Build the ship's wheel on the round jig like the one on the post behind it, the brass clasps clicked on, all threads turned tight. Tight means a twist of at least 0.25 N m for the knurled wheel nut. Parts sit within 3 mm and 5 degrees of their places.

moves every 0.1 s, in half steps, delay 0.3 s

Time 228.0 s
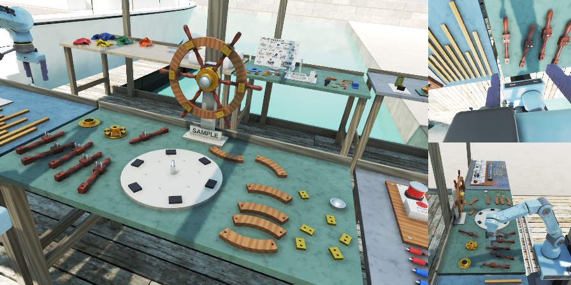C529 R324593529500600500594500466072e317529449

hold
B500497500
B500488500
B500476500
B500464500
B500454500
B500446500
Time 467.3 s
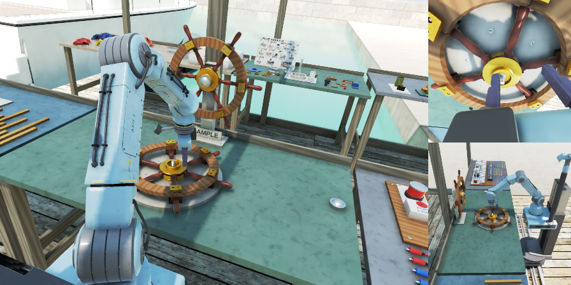C529 R485639474504600501518500402065e453540415

R631500469502452498500
R633500467502452498500
R627500470502452498500
R627500468501452496500
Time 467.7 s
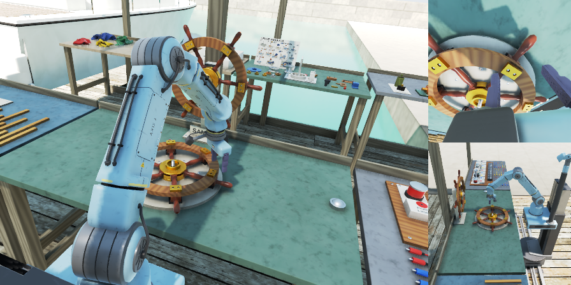C529 R514639468505600503551500414065e472540413

R627500468501452496500
R629500469504452498500
R631502469504452499500
R627500470504454499500
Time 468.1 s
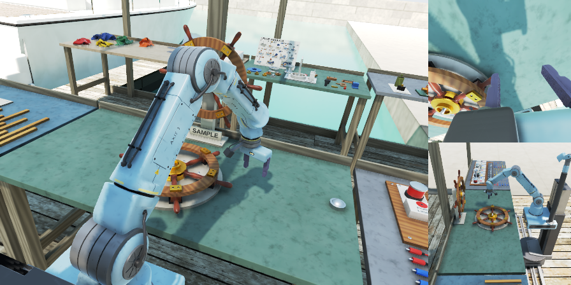C529 R542639461505600506578499438065e492542408

R627498470504456498500
R627500470502456498500
R627502470502458500500
R610508474504466499500
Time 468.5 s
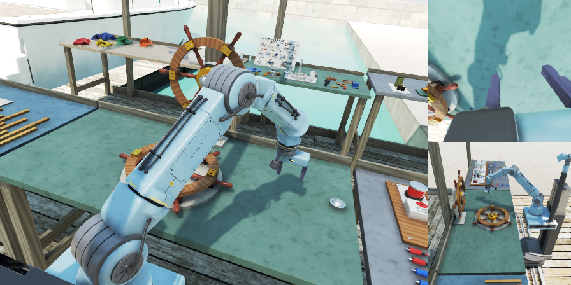C529 R571638455503599510595500469065e513550402

R592510476504472499500
R580514482502476500500
R571530485502478500500
R559548488502480500500
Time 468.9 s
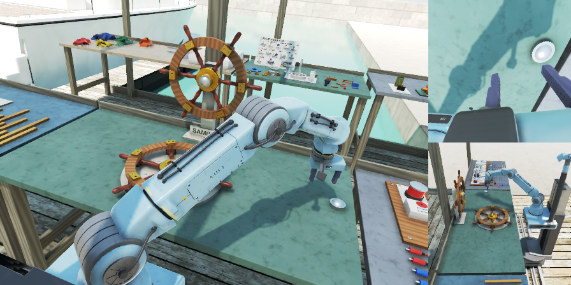C529 R597639449500599512600500497065e531565397

R547552488502482500500
R530550494
R512538498500496498500
R502524500
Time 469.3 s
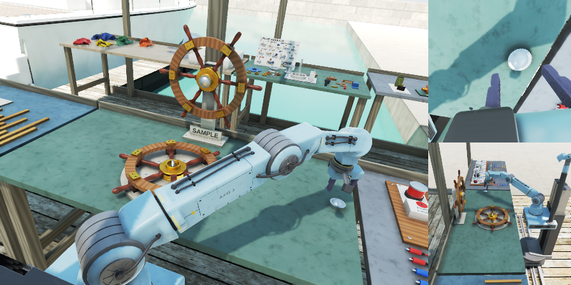C529 R611647445498599513599500513065e542585396

R502510500
hold
hold
hold
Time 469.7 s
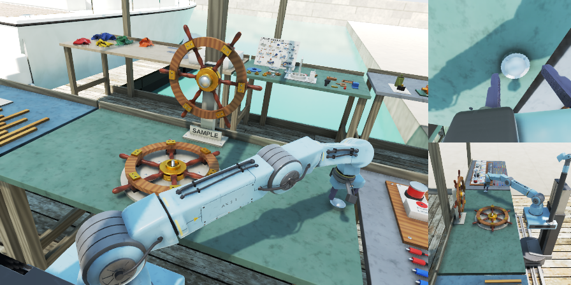C529 R614654445498599513599500517065e545596396

R500506498
R499516496
R500532500
R501542504
R501534506
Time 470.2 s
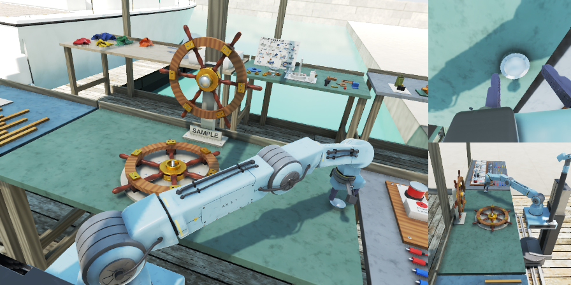C529 R614655445498599513599500517065e545596396

R501516504
hold
hold
R500500500500500500460
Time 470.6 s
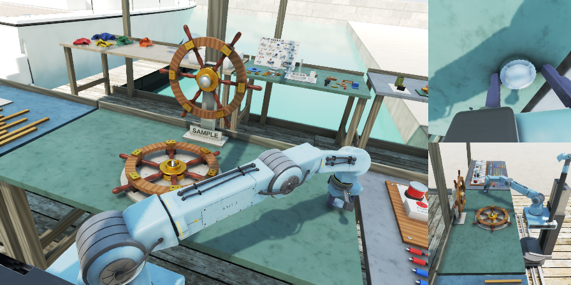C529 R614662445498599513599500517065e546600396

R500500500500500500460
R500500500500500500460
R500500500500500500460
R500500500500500500490
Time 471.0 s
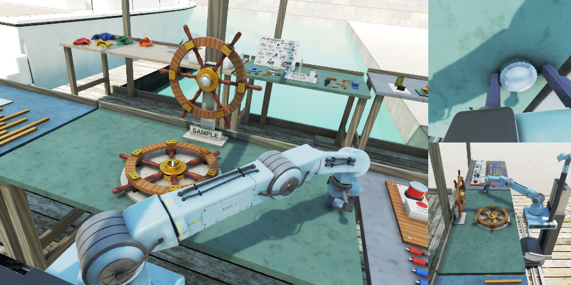C529 R614662445498599513599500517064e546601397

R500500500500500500490
R500500500500500500490
hold
hold
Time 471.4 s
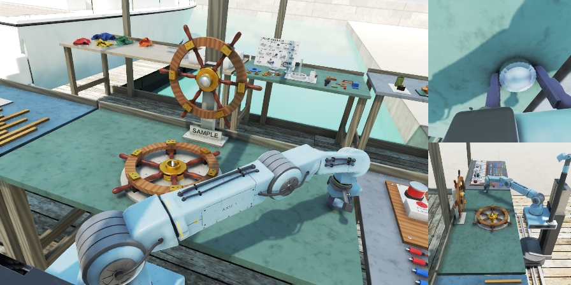C529 R614662445498599513599500517053e546601397

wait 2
R500482500
R496460501500498500500
R484420504500488500500
R469394506500476500500
R447402511502468500500
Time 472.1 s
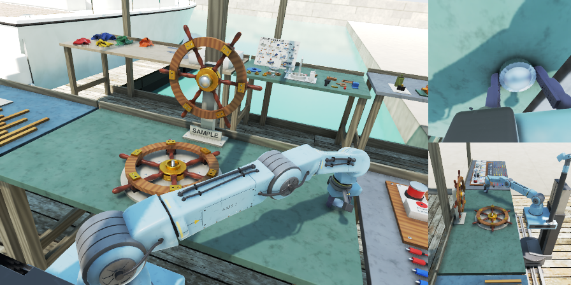C529 R614662445498599513599500517053e546600397

R429434513500466500500
R419458516500462500500
R402472521500454500500
R390486522500450500500
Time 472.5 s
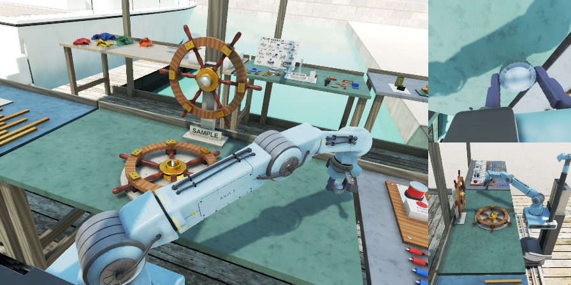C529 R607643446496599513595500532053e542583396

R376496526500444500500
R372498524500440500500
R372498524500436502500
R374498524500436502500
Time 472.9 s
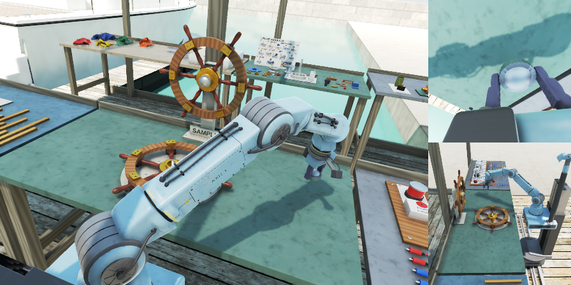C529 R586637451492599510579500561053e532563394

R374498524500436502500
R372498524500434500500
R374498524500434500500
R374498524500436502500
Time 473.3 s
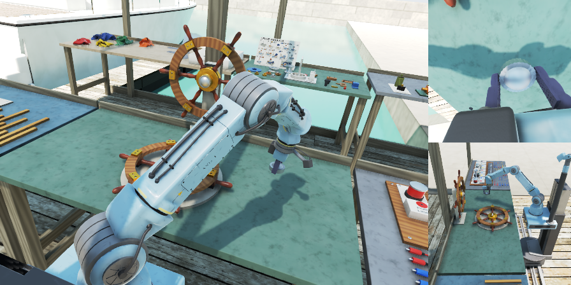C529 R558637456487599505542501591053e521551394

R372498524500436502500e454480520
R370498525500438502500e455482524
R370498527500440502500e457488526
R374498526500442502500e457494528
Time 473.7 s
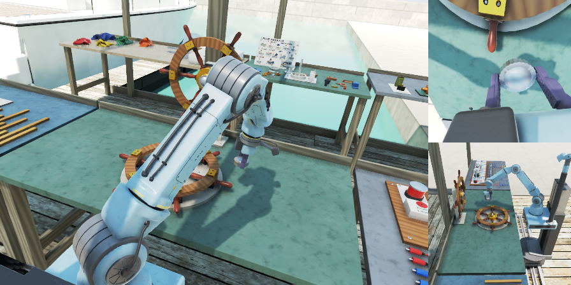C529 R530637460486599498493501600053e512545396

R372500524500444502500
R372502524502448502500
R394508522500460502500
R423512516500472500500
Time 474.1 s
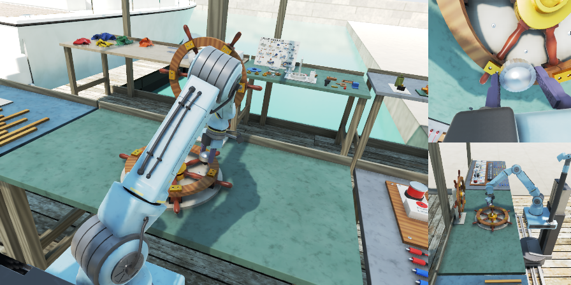C529 R502637466488599491449501586053e502542402

R455516510500484500500
R480516503
R498514500
R502506500
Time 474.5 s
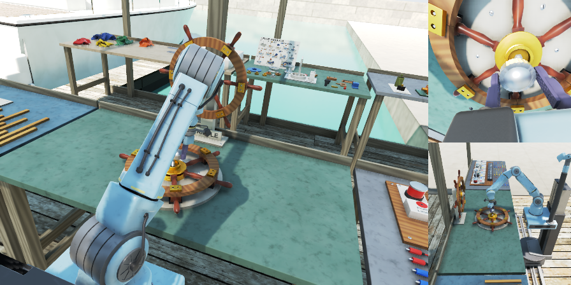C529 R481639469491599488426501567053e494543409

R500500500
hold
hold
R502502500502500502500
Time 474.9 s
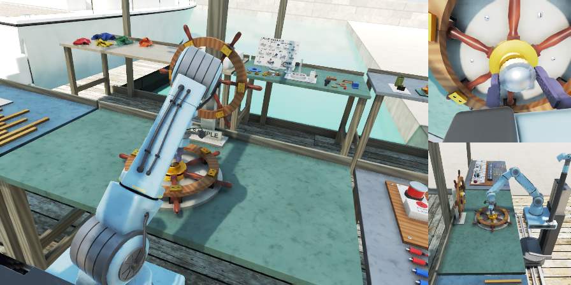C529 R477642470492599488423501564053e493545411

R502504502504500503500
R502510502
R502514500
R500514500
R500510500
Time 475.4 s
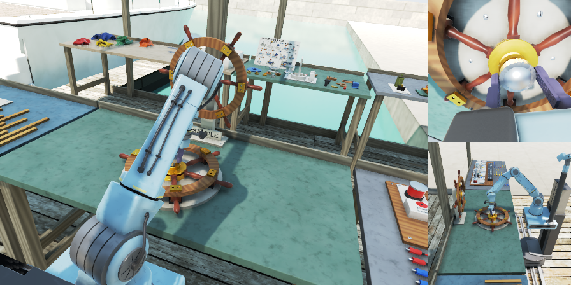C529 R477643470490599490423499564053e494545410

R500506500
hold
hold
R491504495500546500500
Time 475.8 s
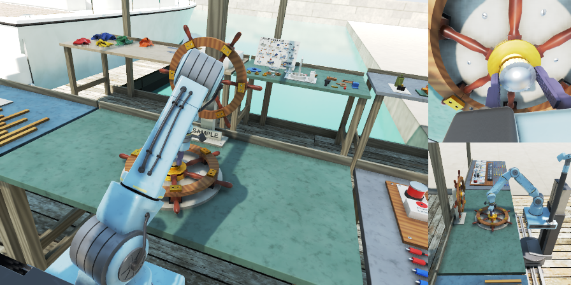C529 R477646470490599490423499564053e495546411

R482504488500590498500
R479504491500604498500
R477504495500606498500
R476504501500608498500
R476504505500608498500
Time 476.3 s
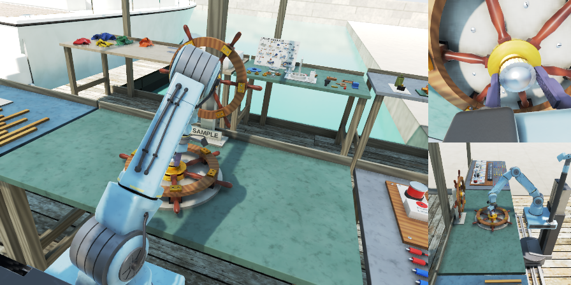C529 R475646469487599495456499590053e492544410

R477504511498606498500
R480504515498606498500
R482504520500606498500
R487504524500604500500
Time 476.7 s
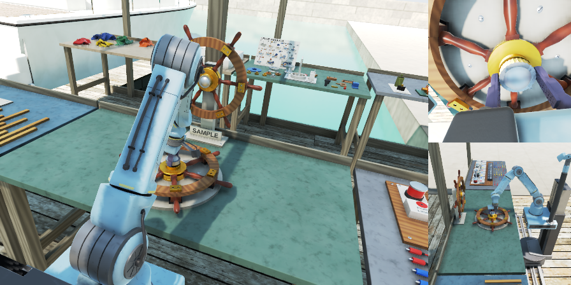C529 R469646469488599505534499594053e482538408

R491504525500606498500
R496504529500608498500e416512521
R502504530500610498500
R508504529500610498500
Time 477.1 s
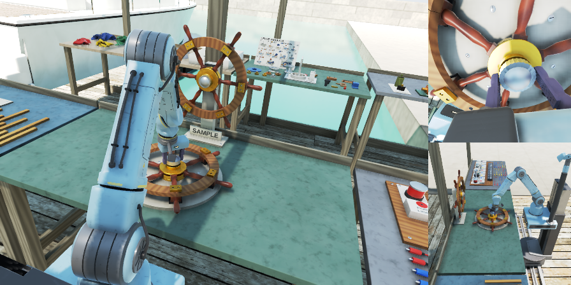C529 R466646472495599512591499541053e468536409

R513504527500612498500
R517504526499612496500
R521504522499610496500
R524504517499608496500
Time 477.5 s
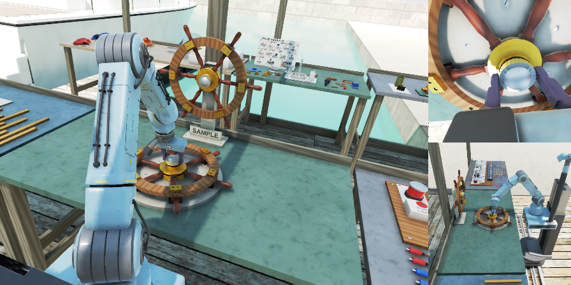C529 R466646478505599511592499460053e452539413

R528502513499610496500
R529502506500610498500
R528502500498610498500
R528502496498612498500
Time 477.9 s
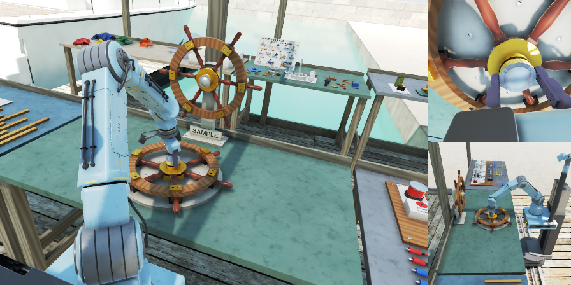C529 R470646481512599503531499405053e439547419

R525502491498612498500
R523502487498612498500e477544525
R518502484498612500500
R514502480500612500500
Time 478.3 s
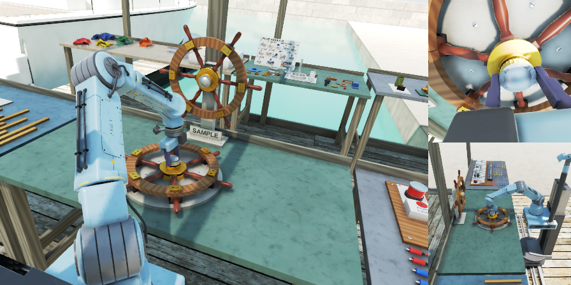C529 R475646480511599492451498413053e433555424

R507502479500614500500
R501500478500612500500
R497500478500614500500
R492500481500612500500
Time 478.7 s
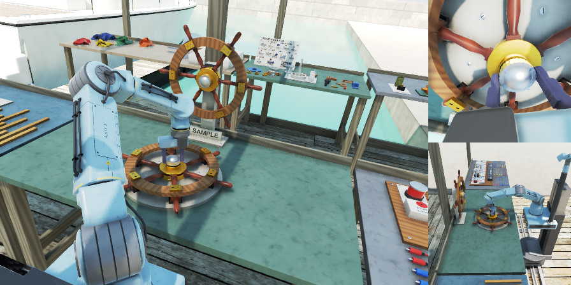C529 R479647476502599486403499477053e428562428

R490500487500588500500
R496500497500542500500
hold
hold
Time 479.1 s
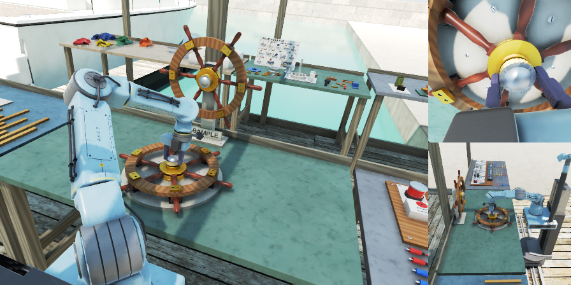C529 R477647470491599488417499556053e423568429

R501502504500502500510
hold
hold
hold
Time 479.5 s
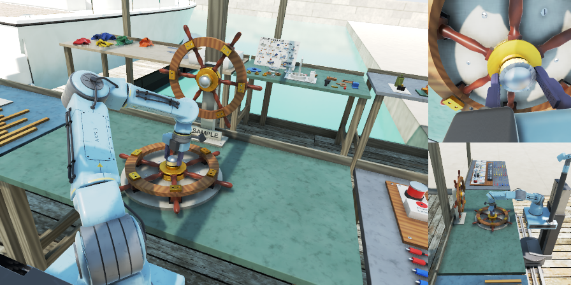C529 R477647470490599489423499564053e421569429

R500500502502492500500
R507500507504454498500
R514500514506414497500
R513500523506394497500
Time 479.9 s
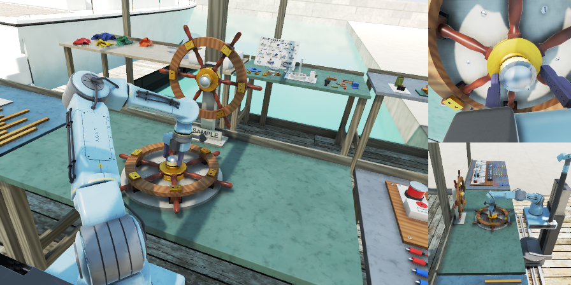C529 R477647470490599489423499564063e421569429

R507500527506390497500
R500500528508394501500e523472491
R493500527508392503500e527470491
R487500526506392503500
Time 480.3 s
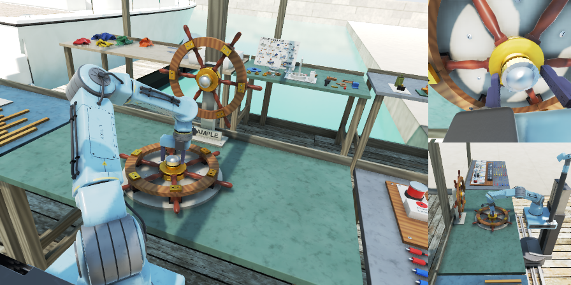C529 R479647474499599490400499505063e425565428

R483500524506390503500
R478500519505390505500
R473500513503390506500
R472500506501392504500
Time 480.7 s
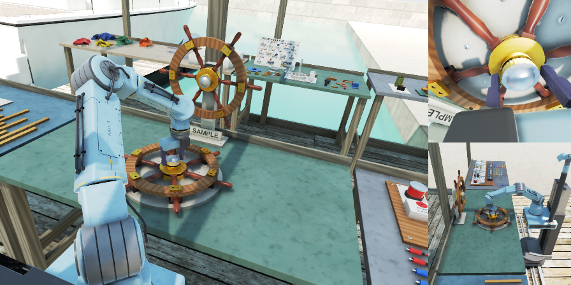C529 R477647480502600496428499431063e431558426

R472500502500394502500
R471500496500392500500
R472500489498390500500
R478500485498392500500
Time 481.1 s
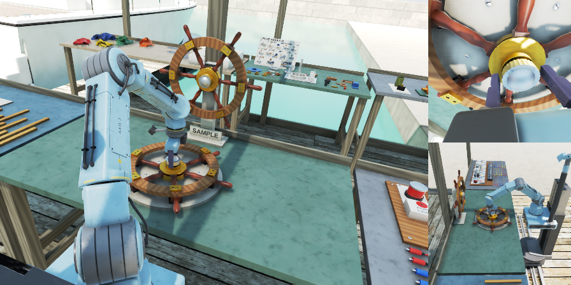C529 R472647482500600499502499400063e440551423

R481500480500392502500
R485500476500392502500
R489500473500392500500e528478482
R494500472500394500500e530482482
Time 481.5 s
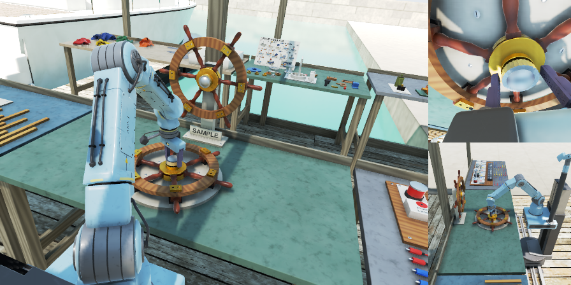C529 R467647480500600499575499434063e446546420

R498500472500394502500e538482481
R507498473500392502500
R513500474500390500500
R517500476500392500500
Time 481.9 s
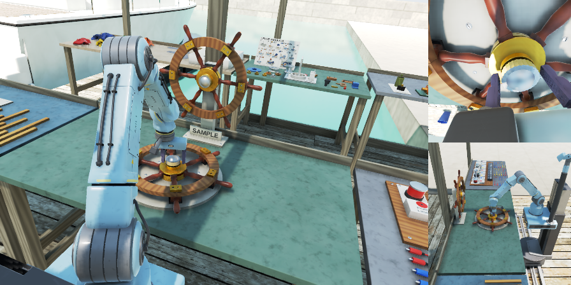C529 R464647474500600499600500509063e453541416

R522500481500392502500
R525500487498394502500
R527500491500390500500
R526500499500392500500
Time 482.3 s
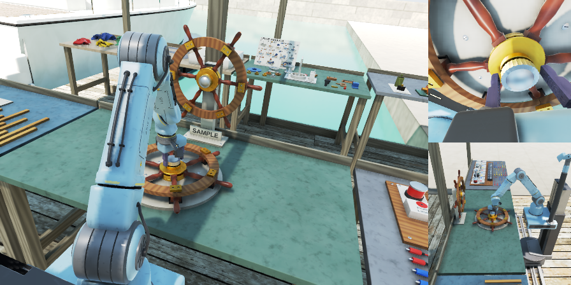C529 R467647469500600499561500579063e464538412

R525500505500398502460
R515502506500438502460
R504502501500480500460
R500500498500498500460
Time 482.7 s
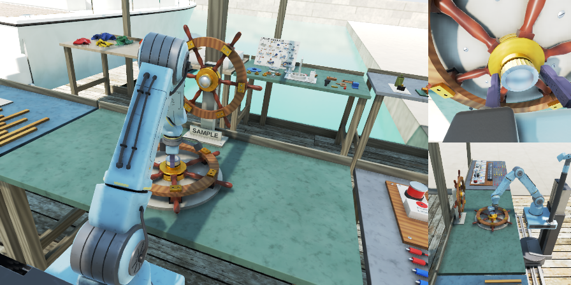C529 R473647468501600499483501599063e475538410

R498500498498502500490
R498500498498502500490
R496500497500508500490
R488500498498548500500
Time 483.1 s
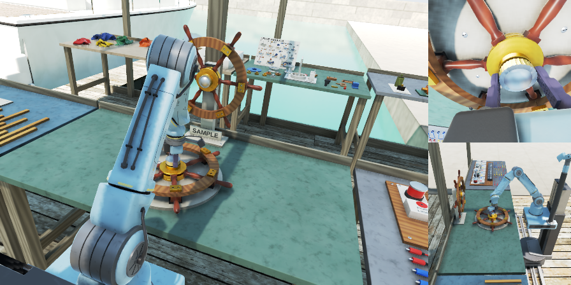C529 R475647469500600500465501594053e479539410

R477500497498590500500
R472500502500610498500e440494508
R473500507498612498500e437498510
R475500513498614498500
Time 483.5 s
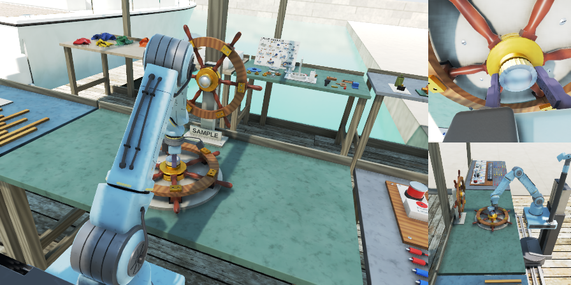C529 R473647468500600499489500599053e478539410

R478500519500614498500
R483500522500616500500
R487500526500614500500
R494500529500614498500
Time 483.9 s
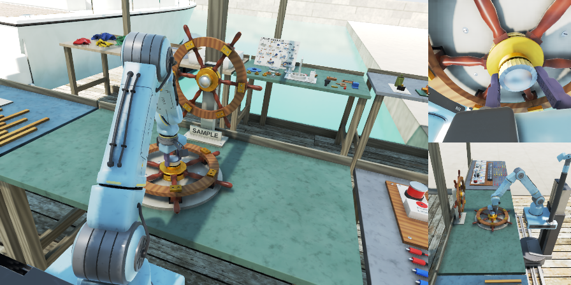C529 R468647469500600499567500574053e466538412

R500500530500614498500
R506500530502612498500
R512500529502612498500
R517500524499612496500
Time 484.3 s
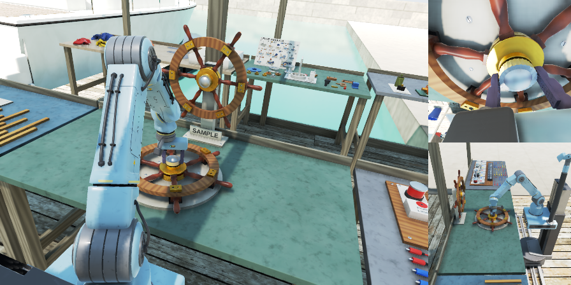C529 R465647474500600499600500498053e456541415

R521500522499614496500
R526498517499614496500e456528520
R528498513499614496500
R529498506499616496500
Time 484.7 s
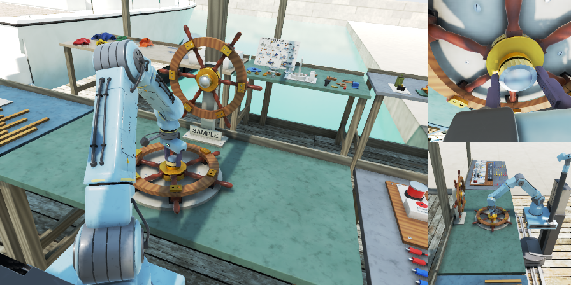C529 R467647479499600499566500425053e448545419

R530498500498616496500
R528498494498612498500
R527498489498614498500
R522498483498614498500
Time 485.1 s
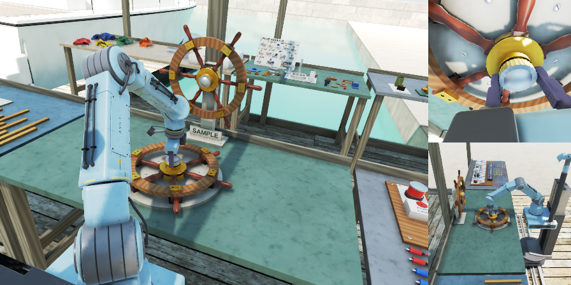C529 R472647481499600500486500401053e440550422

R518498480498614498500
R513496476500614498500e451534508
R507496475500614500500e448538507
R501496474500614500500
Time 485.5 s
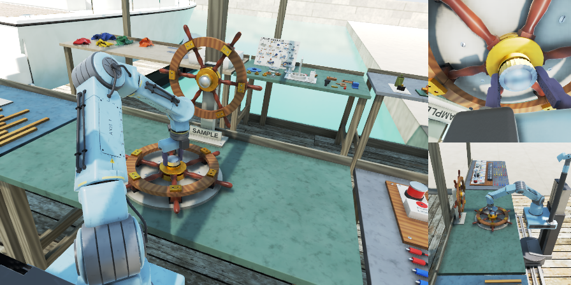C529 R477648478500600499417500444053e433555425

R497496476500606498500
R496496486500566498500
hold
hold
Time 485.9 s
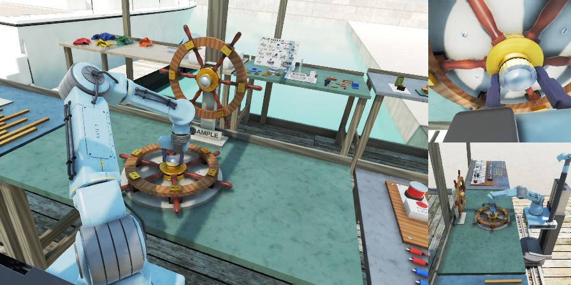C529 R478648473500600499403500525053e422563426

R500496500500500500500
R500496500500500500510
hold
hold
hold
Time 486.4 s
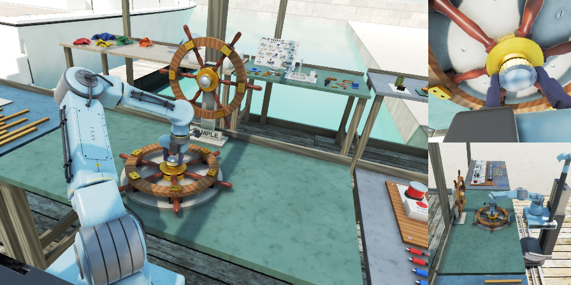C529 R478648472500600499410500544053e418566426

R500500502500492500500
R505500511500454500500
R511502521500414500500
R507502525500396500500
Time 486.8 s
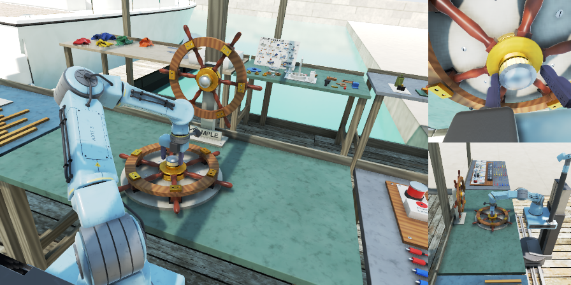C529 R478647472500600499410500544063e418566426

R499500526500392500500
R491500525500392500500
R487500524498390500500
R482500520498392500500
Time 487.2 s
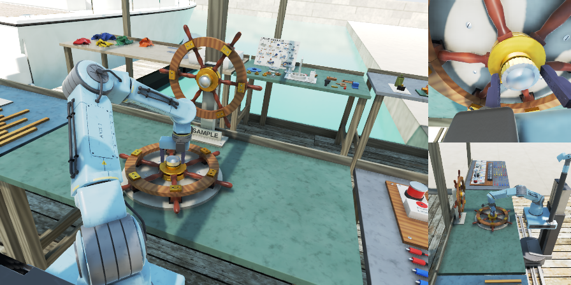C529 R479647475500600499400500491063e426561426

R478500517500392502500
R473500511500392502500
R472500506500392500500
R472500500500392500500e521480489
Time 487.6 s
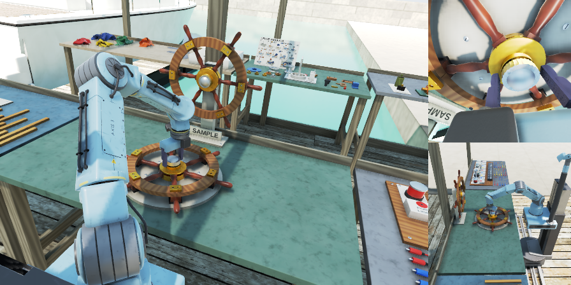C529 R477647480500600499431499428063e435555425

R473500495498394500500
R472500489498392500500
R478500483500392502500
R481498478500390502500
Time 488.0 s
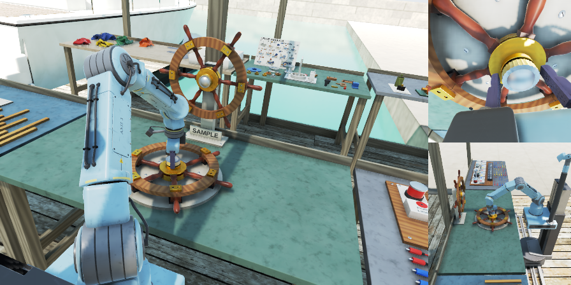C529 R471647482500600499516499401063e441550422

R485500476500394500500
R489500475500392500500
R496500472498394502500
R502500471498390502500
